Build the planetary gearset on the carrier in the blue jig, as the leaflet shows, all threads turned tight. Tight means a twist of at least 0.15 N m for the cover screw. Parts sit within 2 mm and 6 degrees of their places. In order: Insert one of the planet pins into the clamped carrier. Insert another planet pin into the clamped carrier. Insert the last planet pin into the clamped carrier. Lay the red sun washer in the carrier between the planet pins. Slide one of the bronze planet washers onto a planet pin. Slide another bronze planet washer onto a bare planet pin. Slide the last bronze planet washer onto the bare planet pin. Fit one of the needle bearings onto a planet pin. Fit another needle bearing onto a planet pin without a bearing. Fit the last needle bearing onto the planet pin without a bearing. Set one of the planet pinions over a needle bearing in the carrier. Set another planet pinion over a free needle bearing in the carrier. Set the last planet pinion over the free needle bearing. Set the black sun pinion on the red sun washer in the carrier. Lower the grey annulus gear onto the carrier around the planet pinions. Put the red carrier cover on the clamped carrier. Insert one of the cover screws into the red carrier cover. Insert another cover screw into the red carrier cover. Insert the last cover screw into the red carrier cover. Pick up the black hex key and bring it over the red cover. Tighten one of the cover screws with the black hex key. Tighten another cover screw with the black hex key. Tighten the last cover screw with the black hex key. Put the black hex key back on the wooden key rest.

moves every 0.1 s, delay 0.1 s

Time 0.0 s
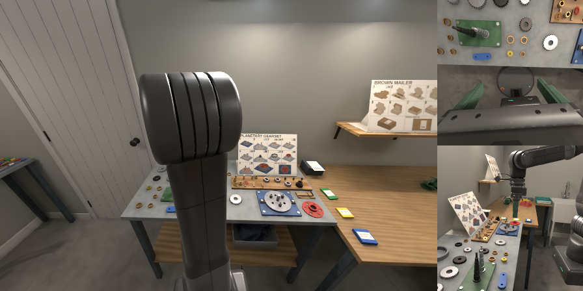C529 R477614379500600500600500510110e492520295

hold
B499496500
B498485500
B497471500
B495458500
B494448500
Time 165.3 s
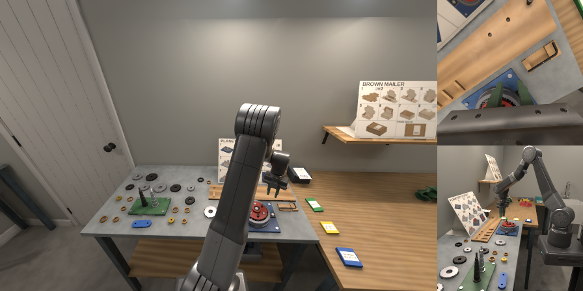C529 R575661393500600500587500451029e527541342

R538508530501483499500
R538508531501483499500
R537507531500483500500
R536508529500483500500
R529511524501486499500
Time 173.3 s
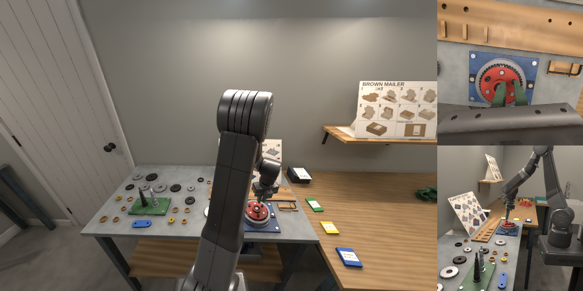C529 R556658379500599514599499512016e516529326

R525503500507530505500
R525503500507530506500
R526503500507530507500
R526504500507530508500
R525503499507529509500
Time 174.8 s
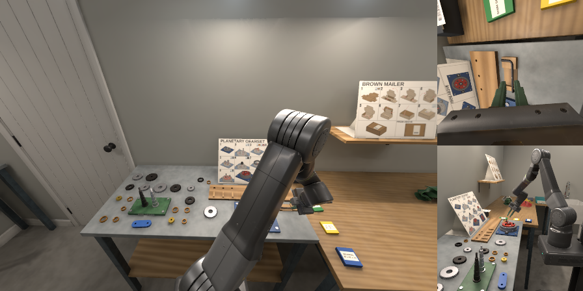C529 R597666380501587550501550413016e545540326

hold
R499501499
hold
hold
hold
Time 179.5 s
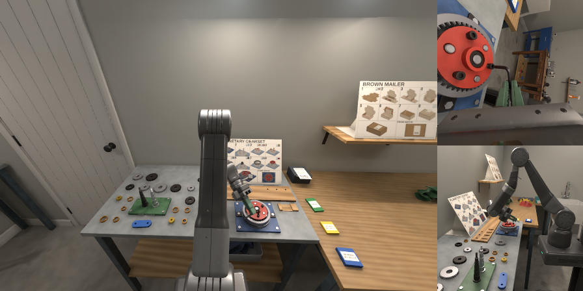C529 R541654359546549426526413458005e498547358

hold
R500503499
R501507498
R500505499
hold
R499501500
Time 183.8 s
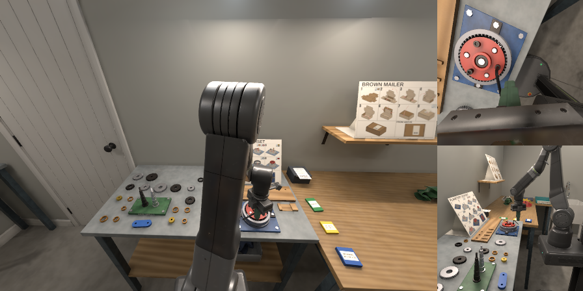C529 R544658356502600497542497409000e508524317

R499502500501500500500
hold
hold
R489500516499501500500
R481500533
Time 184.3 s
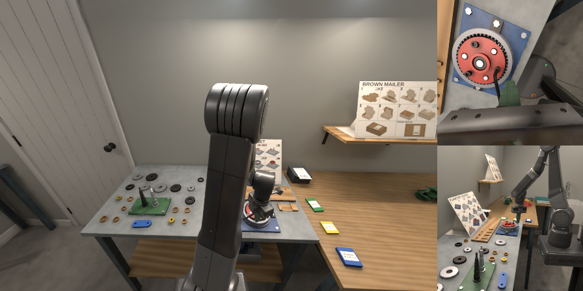C529 R544661357500600500542500409000e509525319

R493501540500501500500
R514500537500502501500
R532500522500502501500
R540500504501502500500
R536499483
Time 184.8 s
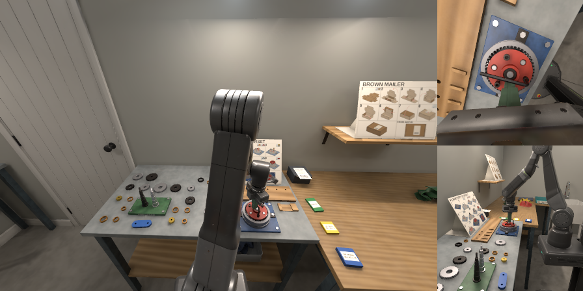C529 R547661373500600499540499408000e512529328

R524499467500501499500
R502499460500502499500
R482499462
R466499477500501500500
R459499495500502500500
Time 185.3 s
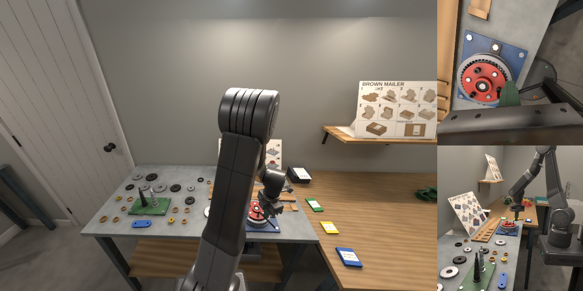C529 R554661358500600500537500407000e515527321

R464500517
R476500533500501500500
R498500539500502501500
R518499536500502501500
R534500521
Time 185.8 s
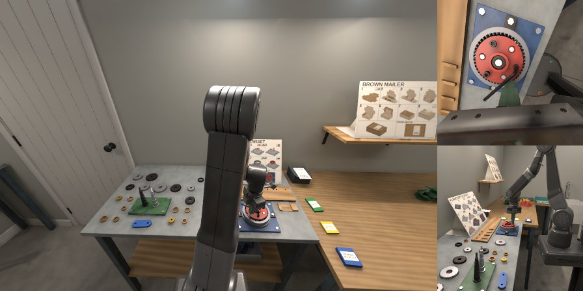C529 R542661370500600500534500406000e510528327

R540500502500501500500
R534499480500502500500
R521499465
R499499459501501499500
R479499463500502499500
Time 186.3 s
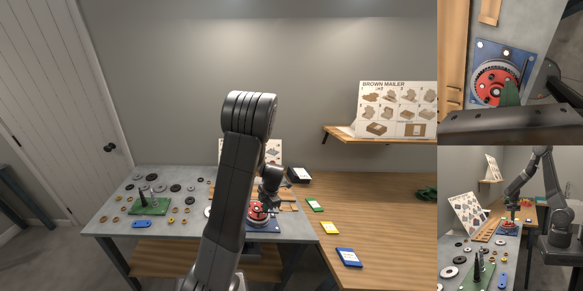C529 R557661366499600500532500405000e517529326

R465499480
R459500500500501500500
R465500520500502500500
R479499535
R501500539500502500500
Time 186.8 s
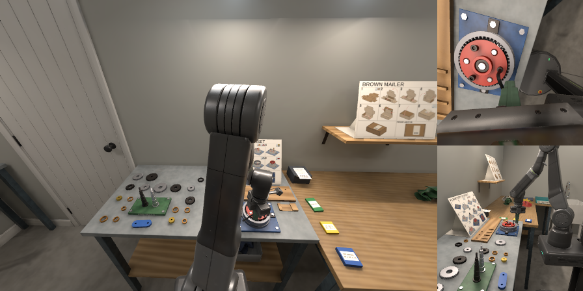C529 R542661360500600500528500404000e509525320

R521500534
R535500518500501501500
R541500498500502501500
R533499477
R518499463501501499500
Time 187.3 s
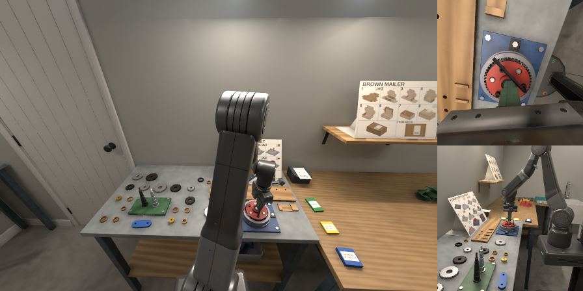C529 R555661371499600499525500403000e517530327

R496499460501501499500
R476499465500502499500
R463499483
R459499502499501500500
R467500523499502500500
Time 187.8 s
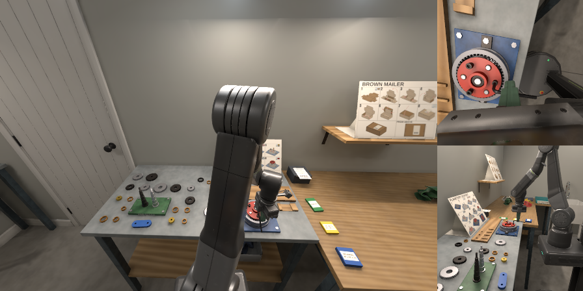C529 R549661356500600500523500403000e512526319

R482500536
R504500539500501501500
R524500533501502501500
R537500515
R540499495500501500500
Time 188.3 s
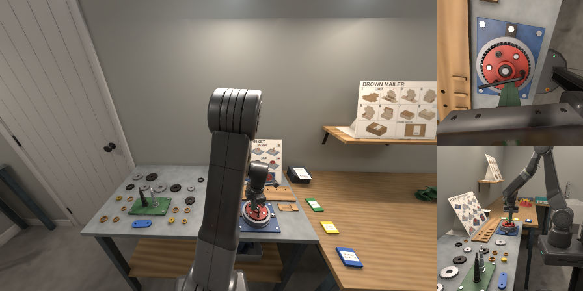C529 R547661373500600500519500402000e513530329

R530499474500501500500
R515499462
R493499460
R474499467
R462499486
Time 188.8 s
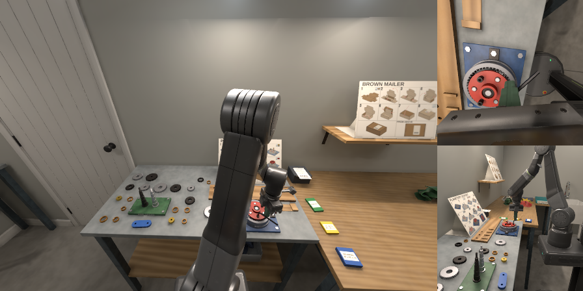C529 R556661360499600500518500402000e516528322

R459500504
R470500512
R484500513
R492500509
hold
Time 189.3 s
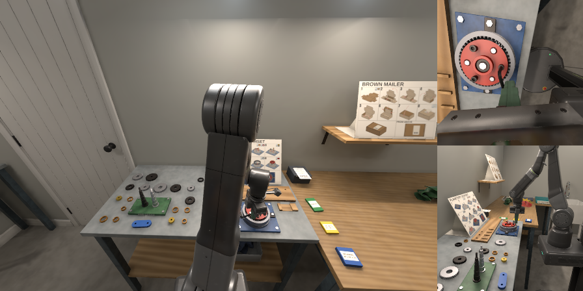C529 R540661360500600500519499402000e508525320

hold
hold
R501487502
R506478503501500501518
R516485509
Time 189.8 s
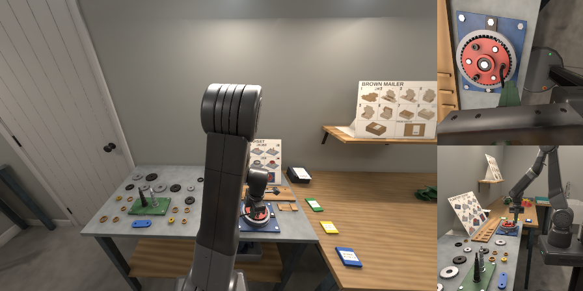C529 R540659360500600499519499402000e507525318

R523502513
R517514510500501500500
R506516504
R499510499
hold
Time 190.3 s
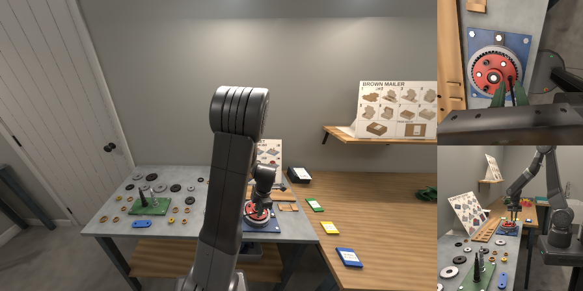C529 R548660365500600500518500402018e512527323

R499499499
R500499500500500500482
hold
hold
hold
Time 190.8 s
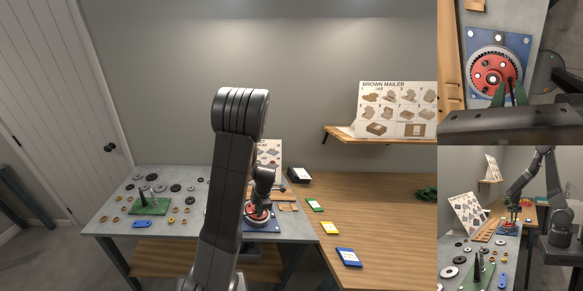C529 R548661365500600500518500402006e512527324

hold
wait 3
R498500499
hold
hold
R498489499
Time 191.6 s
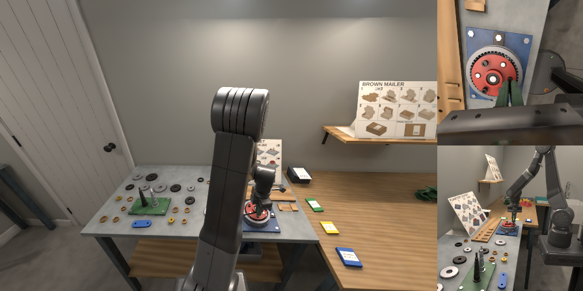C529 R548661365500600500518500402005e512527324

R499480501500498500500
R504479507500488501500
R510488515499478501500
R513494519498473501500
R513498520499472502500
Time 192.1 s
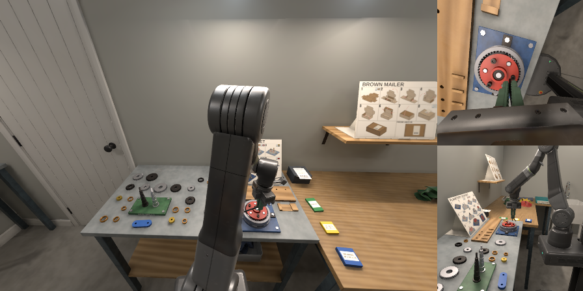C529 R550654368499600499535500406005e511526321

R512501519499472502500
R512502517499474502500
R508507512500482501500
R504512506501490500500
R501508502
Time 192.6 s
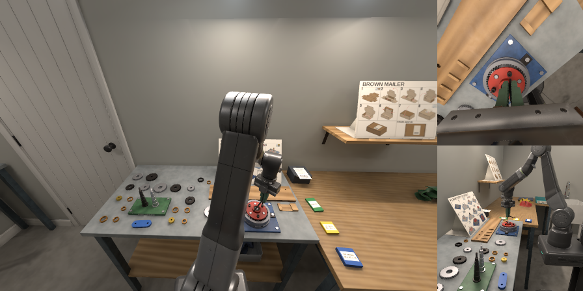C529 R556655378497600496574500432005e516531330

R499502500500499500500
hold
hold
R500502499
R500504499
